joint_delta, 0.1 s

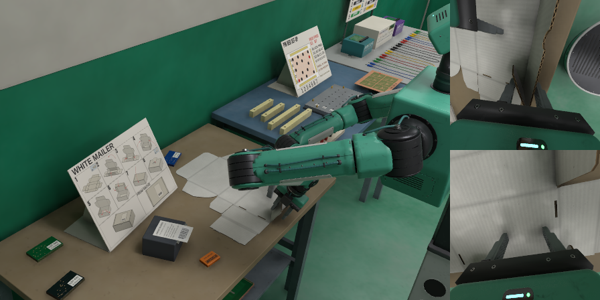R joints 54 23 -88 90 52 -77 70, 534 -53 16, 8 0 -100, 2 -100 0, 75. L joints 70 27 -119 115 34 -72 19, 440 84 40, 34 1 -94, -94 -1 -34, 40. Torso joints 771. Base. Camera -146 1413 1152, 46 -72 -52, -81 -58 9

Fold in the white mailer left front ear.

R497500498494497507497501 L501501499500500502496473 B500500500
